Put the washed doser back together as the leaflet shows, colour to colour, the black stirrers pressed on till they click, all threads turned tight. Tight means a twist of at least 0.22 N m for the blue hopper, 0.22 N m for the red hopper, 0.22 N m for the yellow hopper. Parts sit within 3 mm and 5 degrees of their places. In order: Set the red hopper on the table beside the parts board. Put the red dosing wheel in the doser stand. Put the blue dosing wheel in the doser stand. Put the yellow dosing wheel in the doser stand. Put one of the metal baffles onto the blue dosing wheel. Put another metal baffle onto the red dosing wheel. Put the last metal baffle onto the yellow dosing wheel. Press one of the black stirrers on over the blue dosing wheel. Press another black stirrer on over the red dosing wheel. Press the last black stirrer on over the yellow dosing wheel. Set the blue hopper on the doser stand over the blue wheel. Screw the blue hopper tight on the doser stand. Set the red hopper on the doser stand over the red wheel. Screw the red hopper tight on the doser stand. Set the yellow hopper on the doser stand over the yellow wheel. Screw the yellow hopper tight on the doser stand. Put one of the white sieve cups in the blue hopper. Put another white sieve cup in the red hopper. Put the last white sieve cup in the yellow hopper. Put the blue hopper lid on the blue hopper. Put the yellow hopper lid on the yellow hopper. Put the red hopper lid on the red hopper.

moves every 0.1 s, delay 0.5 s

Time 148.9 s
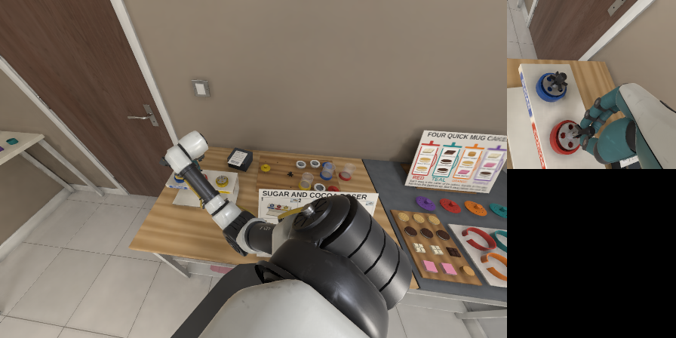C547 R439635377507600502442503582006t515536624i524556625m506558625r490543556l478541551e494621301 E451547

R500505498
R500505498
R500505498
R500505498
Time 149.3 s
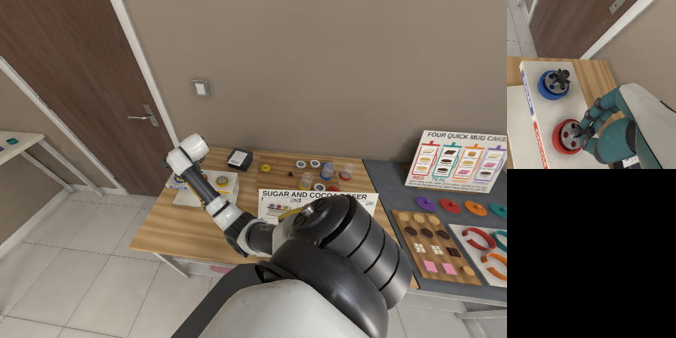C547 R439637377508600502442503582006t515536624i524556625m506558625r490543556l478541551e495622301 E451547

R501505498
R501505498
R501508498t501511497
R501510498
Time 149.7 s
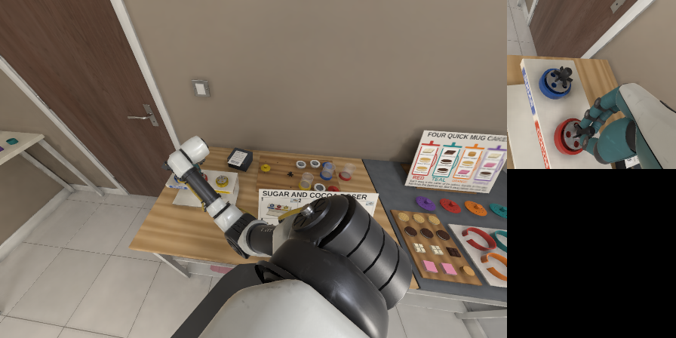C547 R439640377507600502442503582006t515536624i524556625m506558625r490543556l478541551e495622300 E451547

R501512497
R501514497
R501516497t502512496m500495498
R501519497
